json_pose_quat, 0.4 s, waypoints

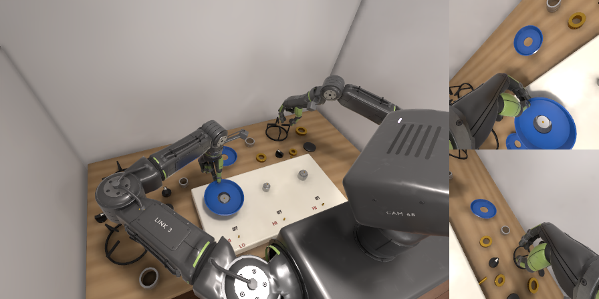R 544 -220 199, 1 0 -100, 87 50 0, 21, tips 15 29 124, 23 65 125, 6 65 125, -10 40 66, -22 39 59. L 424 129 118, -52 2 -85, -85 1 52, 0, tips 16 -42 124, 23 -53 124, 7 -53 123, -10 -43 56, -22 -42 51. Base. Camera -8 299 799, 61 -27 -74, -37 -93 3
{"right": {"position": [0.544, -0.220, 0.199], "rotation": [0.004, 0.501, 0.865, 0.000], "gripper": 0.021, "thumb": [0.015, 0.029, 0.124], "index": [0.023, 0.065, 0.125], "middle": [0.006, 0.065, 0.125], "ring": [-0.010, 0.040, 0.066], "little": [-0.022, 0.039, 0.059]}, "left": {"position": [0.424, 0.129, 0.118], "rotation": [0.185, 0.676, -0.686, -0.198], "gripper": 0.000, "thumb": [0.016, -0.042, 0.124], "index": [0.023, -0.053, 0.124], "middle": [0.007, -0.053, 0.123], "ring": [-0.010, -0.043, 0.056], "little": [-0.022, -0.042, 0.051]}, "base": [0.000, 0.000, 0.000]}

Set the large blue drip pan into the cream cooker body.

{"right": {"position": [0.544, -0.219, 0.199], "thumb": [0.015, 0.029, 0.125], "little": [-0.021, 0.039, 0.059]}, "left": {"position": [0.426, 0.128, 0.090], "rotation": [0.213, 0.667, -0.688, -0.189], "thumb": [0.021, -0.085, 0.095], "index": [0.018, -0.032, 0.113], "middle": [0.004, -0.036, 0.113]}}
